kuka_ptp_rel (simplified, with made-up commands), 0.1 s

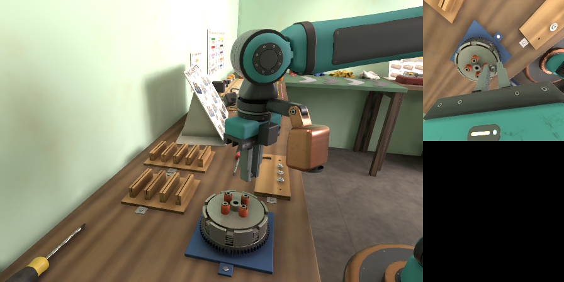R joints -29 3 95 0 82 -123, 613 305 115, 0 0 -100, -47 -88 0, 16. Camera 532 744 371, 32 -86 -39, -93 -36 1

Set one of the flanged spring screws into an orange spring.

PTP_REL {A1 -0.59, A2 0.91, A3 -1.38, A4 0.18, A5 0.58, A6 -9.07}
GRIP(0.0)
